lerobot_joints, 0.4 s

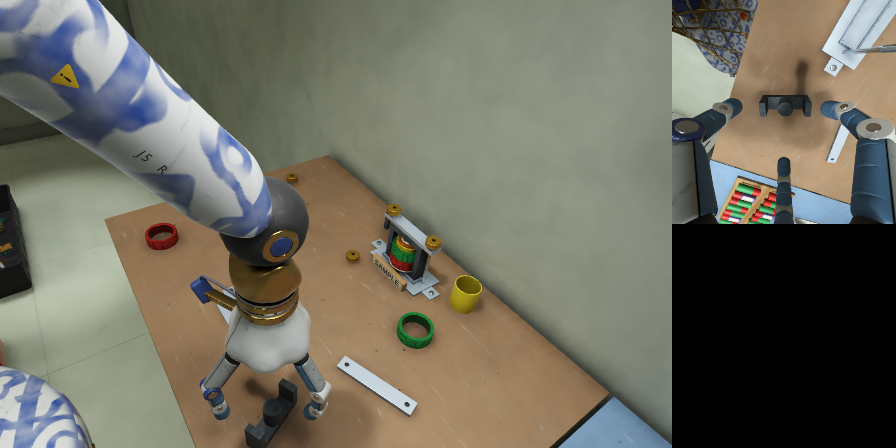R joints -8 22 0 123 -1 36 -1, 430 53 948, -1 0 -100, 99 17 -1, 97, tips 0 -60 147, 47 27 147, -47 27 147. Torso joints 582. Base. Camera 376 -224 1430, 31 71 -64, 93 -36 6
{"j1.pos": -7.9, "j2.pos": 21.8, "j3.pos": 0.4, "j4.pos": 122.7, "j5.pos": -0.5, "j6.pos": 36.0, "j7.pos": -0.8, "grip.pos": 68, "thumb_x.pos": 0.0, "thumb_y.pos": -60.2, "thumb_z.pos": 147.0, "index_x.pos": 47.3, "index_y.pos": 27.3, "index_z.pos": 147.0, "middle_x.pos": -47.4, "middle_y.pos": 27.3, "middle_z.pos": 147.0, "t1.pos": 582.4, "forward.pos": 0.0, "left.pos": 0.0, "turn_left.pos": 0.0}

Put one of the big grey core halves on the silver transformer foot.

{"j1.pos": -7.9, "j2.pos": 24.1, "j3.pos": 0.4, "j4.pos": 123.4, "j5.pos": -0.5, "j6.pos": 32.9, "j7.pos": -0.8, "grip.pos": 47, "thumb_x.pos": 0.0, "thumb_y.pos": -47.1, "thumb_z.pos": 147.0, "index_x.pos": 32.0, "index_y.pos": 18.2, "index_z.pos": 147.0, "middle_x.pos": -31.5, "middle_y.pos": 18.2, "middle_z.pos": 147.0, "t1.pos": 582.4, "forward.pos": 0.0, "left.pos": 0.0, "turn_left.pos": 0.0}
